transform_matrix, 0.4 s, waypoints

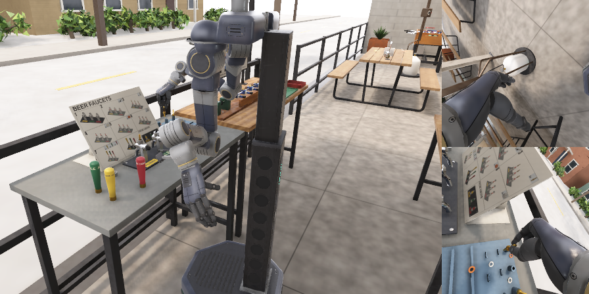R 523 -345 132, 1 0 -100, 79 61 0, 0, tips 15 40 124, 16 57 125, 7 45 63, -10 43 56, -22 42 51. L -29 462 139, -59 -43 -69, 5 -87 49, 96, tips 15 12 123, 21 -106 124, 4 -106 125, -13 -107 122, -28 -104 102. Base. Camera -269 1202 682, 26 -87 -42, -96 -30 3
right matrix: -0.614 0.789 0.007 0.523 0.789 0.614 -0.001 -0.345 -0.005 0.005 -1.000 0.132; gripper: 0.000; thumb: 0.015 0.040 0.124; index: 0.016 0.057 0.125; middle: 0.007 0.045 0.063; ring: -0.010 0.043 0.056; little: -0.022 0.042 0.051
left matrix: 0.810 0.048 -0.585 -0.029 -0.256 -0.868 -0.426 0.462 -0.528 0.494 -0.690 0.139; gripper: 0.096; thumb: 0.015 0.012 0.123; index: 0.021 -0.106 0.124; middle: 0.004 -0.106 0.125; ring: -0.013 -0.107 0.122; little: -0.028 -0.104 0.102
base: 0.000 0.000 0.000

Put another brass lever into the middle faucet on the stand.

right matrix: -0.620 0.785 -0.001 0.484 0.785 0.620 -0.001 -0.252 0.000 -0.001 -1.000 0.152; gripper: 0.001; thumb: 0.016 0.049 0.121; index: 0.017 0.049 0.122; middle: 0.007 0.044 0.063; little: -0.021 0.041 0.051
left matrix: 0.810 0.049 -0.585 -0.028 -0.255 -0.868 -0.426 0.463 -0.528 0.494 -0.690 0.138
